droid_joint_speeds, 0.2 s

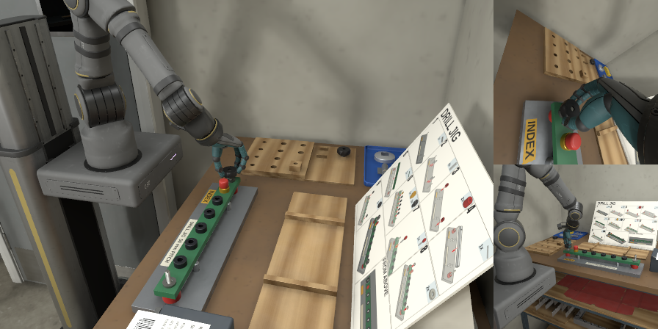R joints 42 7 20 131 53 42 -112, 396 -25 79, 0 0 -100, 66 75 0, 29, tips 12 18 104, 20 60 105, 5 59 106. Torso joints 519. Base. Camera 666 -793 534, -25 84 -48, 96 26 -4

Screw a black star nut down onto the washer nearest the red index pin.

[0.00, 0.00, 0.00, 0.00, 0.00, 0.00, 0.00, 0.61, -0.010, -0.090, 0.019, 0.007, 0.053, 0.010, 0.002, 0.050, 0.013, 0.000, 0.000, 0.000, 0.00]
